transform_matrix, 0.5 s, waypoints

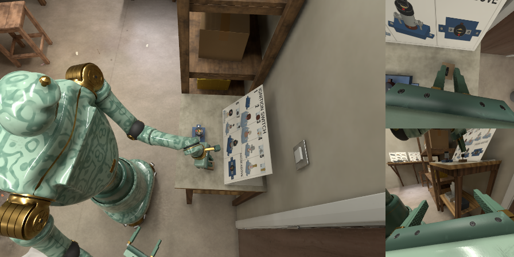R 336 -251 747, 32 94 -7, 94 -30 18, 110. L 570 116 879, 45 0 -89, 0 -100 0, 19. Base. Camera 520 -195 1939, -5 41 -91, 99 17 2
right matrix: -0.150 0.935 0.320 0.336 0.123 -0.304 0.945 -0.251 0.981 0.181 -0.070 0.747; gripper: 0.110
left matrix: 0.892 0.003 0.453 0.570 0.004 -1.000 0.000 0.116 0.453 0.002 -0.892 0.879; gripper: 0.019
base: 0.000 0.000 0.000

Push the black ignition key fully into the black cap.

right matrix: -0.151 0.935 0.320 0.336 0.124 -0.304 0.945 -0.251 0.981 0.182 -0.070 0.747
left matrix: 0.891 0.000 0.453 0.571 0.001 -1.000 -0.002 0.118 0.453 0.002 -0.891 0.853
